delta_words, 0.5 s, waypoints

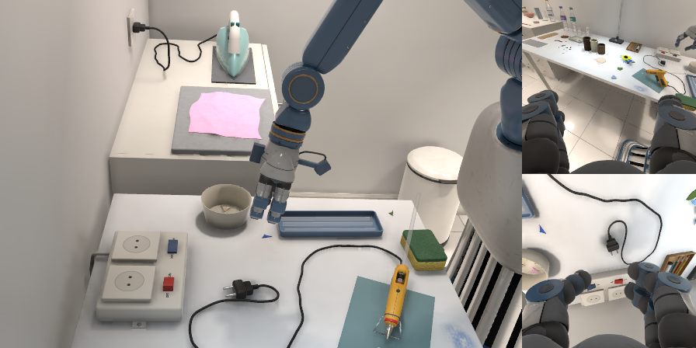R 49 578 802, -21 95 -22, -2 -23 -97, 42, tips 0 -33 115, 15 31 117, -15 31 117. L 765 472 621, -83 39 -41, -49 -12 86, 115, tips 0 72 116, 15 -71 117, -15 -71 117. Camera 753, 4 54 84, 100 -7 0

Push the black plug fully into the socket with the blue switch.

R left 8 down 60 near 21 tipaway 8 ccw 34 tipleft 10 open 3t500498501i500502500m500502500 L right 0
